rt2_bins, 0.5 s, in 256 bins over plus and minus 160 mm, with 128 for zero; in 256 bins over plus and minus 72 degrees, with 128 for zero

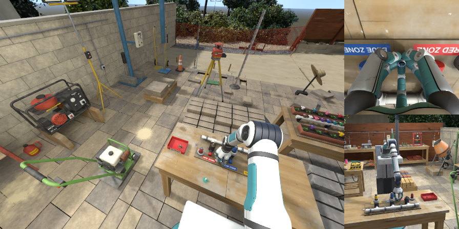R 617 55 20, 0 0 -100, 81 58 0, 13, tips 0 -15 145, 14 -5 145, 8 11 146, -9 11 145, -14 -5 145. Base. Camera 20 219 982, 67 28 -69, 39 -92 0

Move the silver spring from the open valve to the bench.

0 128 128 128 128 128 128 229 128 121 131 138 126 133 133 136 132 123 135 132 119 126 132 128 128 128
